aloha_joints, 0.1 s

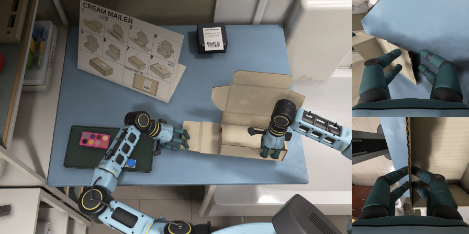R joints 85 28 -84 96 100 -98 74, 413 -65 944, -26 2 -97, 96 -8 -26, 0, tips 19 -6 130, 19 6 130, -19 7 130, -19 -5 130. L joints 47 68 -55 94 117 -75 -80, 454 244 896, -6 -68 -73, 5 73 -69, 37, tips 18 27 131, 19 -26 131, -19 -26 131, -19 26 131. Torso joints 673. Base. Camera -14 242 2159, 41 2 -91, 5 -100 0
[0.819, 1.183, -0.953, 1.640, 2.045, -1.310, -1.396, 0.33, 0.018, 0.027, 0.131, 0.019, -0.026, 0.131, -0.019, -0.026, 0.131, -0.019, 0.026, 0.131, 1.476, 0.487, -1.467, 1.673, 1.740, -1.718, 1.285, 0.00, 0.019, -0.006, 0.130, 0.019, 0.006, 0.130, -0.019, 0.007, 0.130, -0.019, -0.005, 0.130, 0.673, 0.000, 0.000, 0.000]

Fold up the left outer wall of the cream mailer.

[0.815, 1.163, -0.957, 1.669, 2.030, -1.283, -1.360, 0.33, 0.018, 0.027, 0.131, 0.019, -0.026, 0.131, -0.019, -0.027, 0.131, -0.019, 0.027, 0.131, 1.471, 0.491, -1.465, 1.673, 1.740, -1.713, 1.280, 0.00, 0.019, 0.014, 0.118, 0.019, -0.025, 0.109, -0.019, -0.021, 0.111, -0.019, 0.025, 0.108, 0.673, 0.000, 0.000, 0.000]
